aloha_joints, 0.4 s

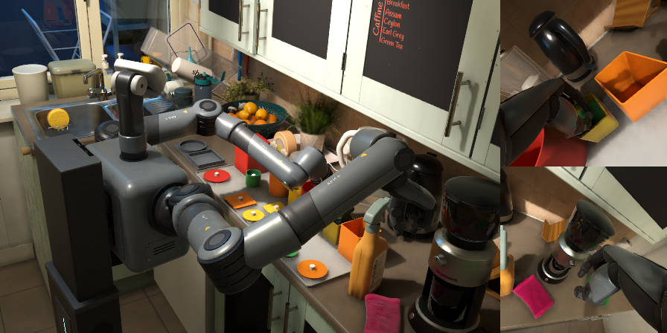R joints 102 132 -80 99 -89 82 -158, 401 -551 1215, 0 0 -100, 82 -57 0, 8, tips 17 29 123, 25 63 125, 6 44 75, -13 41 66. L joints 97 18 -89 82 61 -65 81, 603 -186 985, 0 -1 -100, -97 24 0, 3, tips 15 -33 123, 25 -61 124, 6 -44 66, -13 -43 58. Torso joints 634. Base. Camera -444 -1088 1826, 55 70 -45, 80 -60 4
[1.688, 0.314, -1.549, 1.436, 1.065, -1.128, 1.422, 0.03, 0.015, -0.033, 0.123, 0.025, -0.061, 0.124, 0.006, -0.044, 0.066, -0.013, -0.043, 0.058, 1.787, 2.310, -1.396, 1.722, -1.546, 1.425, -2.751, 0.08, 0.017, 0.029, 0.123, 0.025, 0.063, 0.125, 0.006, 0.044, 0.075, -0.013, 0.041, 0.066, 0.634, 0.000, 0.000, 0.000]

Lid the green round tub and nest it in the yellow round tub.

[1.709, 0.327, -1.521, 1.444, 1.090, -1.153, 1.402, 0.05, 0.016, -0.031, 0.123, 0.025, -0.061, 0.124, 0.006, -0.044, 0.072, -0.013, -0.042, 0.063, 1.786, 2.309, -1.396, 1.721, -1.546, 1.425, -2.751, 0.08, 0.017, 0.029, 0.123, 0.025, 0.063, 0.125, 0.006, 0.044, 0.074, -0.013, 0.041, 0.066, 0.634, 0.000, 0.000, 0.000]
